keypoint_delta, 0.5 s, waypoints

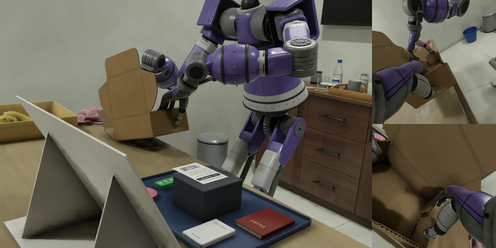R -180 334 1394, 2 100 1, -76 3 -65, 70, tips 15 4 124, 21 89 126, 4 90 125, -12 90 121. L -18 315 1232, 1 100 0, 68 -1 -73, 9, tips 16 -48 122, 20 -71 125, 4 -72 123, -13 -72 121. Base. Camera 417, 1 25 97, 100 -4 0

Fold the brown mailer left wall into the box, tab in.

R500500500504499503497499497t500500500i500500500m500500500r500500500 L503519498493501506505501493t500495497i499504499m500503499r501503499 B500500500
